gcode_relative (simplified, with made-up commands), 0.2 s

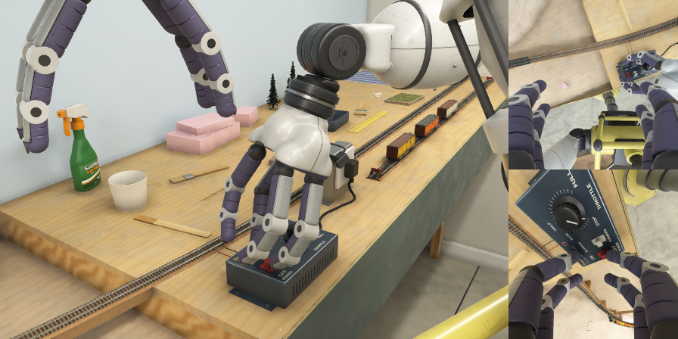R 537 62 90, 5 42 -91, -99 12 1, 53, tips 29 -38 235, 29 40 235, -29 38 234, -29 -38 234. L 516 244 354, 0 0 -100, 0 -100 0, 202, tips 29 117 235, 29 -117 235, -29 -117 235, -29 117 235. Camera -52 406 502, 80 -47 -38, -52 -85 -3

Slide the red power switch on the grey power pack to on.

T1 G91 G1 X7.0 Y3.2 Z0.1 A0.0 B0.0 C0.0 S51.6
